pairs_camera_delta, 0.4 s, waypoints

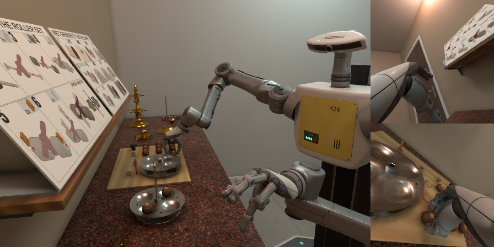R -64 150 1390, 8 91 40, -98 -1 22, 34, tips 15 26 134, 26 77 135, 7 76 135, -11 43 71. L 105 177 534, -74 60 -30, 32 71 63, 104, tips 9 10 133, 25 -111 135, 7 -113 136, -11 -44 71. Base. Camera 558, -5 -96 -27

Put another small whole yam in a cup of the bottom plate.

R: position x=+0 y=+2 z=+0 rotation rx=+0.0 ry=+0.0 rz=+0.1 grip=-7 thumb thumb_x=+0 thumb_y=+1 thumb_z=+0 index index_x=+0 index_y=-6 index_z=+1 middle middle_x=+0 middle_y=-2 middle_z=+0 ring ring_x=+0 ring_y=+0 ring_z=+0 | L: position x=+0 y=+0 z=+0 thumb thumb_x=+0 thumb_y=+0 thumb_z=+0 index index_x=+1 index_y=-2 index_z=-1 middle middle_x=+0 middle_y=+1 middle_z=+0 ring ring_x=+0 ring_y=+0 ring_z=+0 | base forward=+0 left=+0 turn_left=+0.0
